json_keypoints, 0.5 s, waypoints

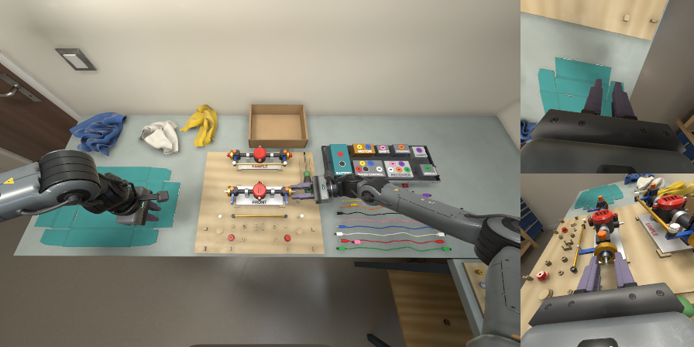R 455 -134 62, 1 94 -34, 100 -1 0, 28. L 349 332 171, 0 0 -100, -100 1 0, 21. Base. Head 0 66. Camera 219 0 769, 41 0 -91, 0 -100 0
{"right": {"points": [453.8, -246.7, 102.4, 430.5, -133.5, 61.9, 478.9, -133.9, 61.8]}, "left": {"points": [348.4, 331.5, 291.0, 328.2, 331.8, 170.9, 369.5, 331.6, 171.1]}, "base": [0.0, 0.0, 0.000], "head": [-0.002, 1.152]}

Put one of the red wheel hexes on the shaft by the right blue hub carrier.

{"right": {"points": [447.9, -264.5, 127.9, 421.2, -155.7, 78.4, 469.6, -154.7, 78.3]}, "left": {"points": [348.4, 331.7, 291.1, 328.2, 332.0, 171.0, 369.5, 331.8, 171.1]}}
